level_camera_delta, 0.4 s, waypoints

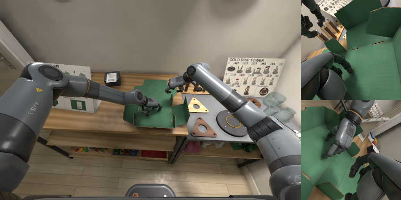R 147 516 528, 1 96 27, -100 0 6, 20, tips 17 19 107, 26 68 109, 6 43 74, -13 40 66. L 17 620 443, 1 100 1, -84 1 -54, 42, tips 17 -6 118, 27 -86 120, 6 -44 75, -13 -40 66. Base. Head 0 49. Camera 1434, 0 75 66, 100 0 0

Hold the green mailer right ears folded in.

R500529526503499502496t500504500i500501500m500500500r500500500 L498518497501501497504t499503502i500500500m500500500r500500500 B500500500
